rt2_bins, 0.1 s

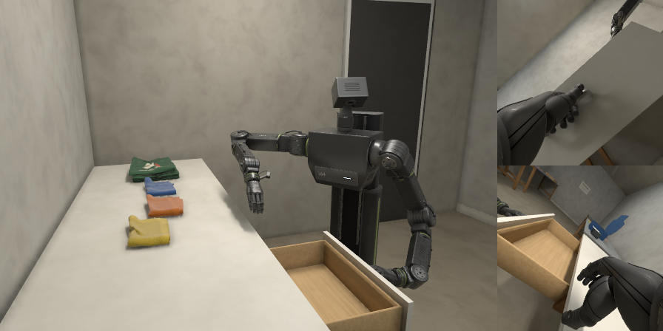R 406 -194 868, 14 15 -98, 66 72 21, 53, tips 13 7 105, 18 72 105, 3 73 105, -10 73 102, -24 75 92. L 361 225 673, 68 -54 -50, -39 30 -87, 0, tips 53 -81 66, 19 -58 82, 4 -59 87, -10 -57 83, -27 -56 74. Base. Camera 1438 598 1372, -75 -61 -24, -63 78 -2

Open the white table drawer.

0 128 128 128 128 128 128 86 128 128 128 128 128 128 128 128 128 128 128 128 128 128 128 126 130 128 128 128 128 255 128 128 128 128 128 128 128 128 128 128 128 128 128 128 128 128 128 128
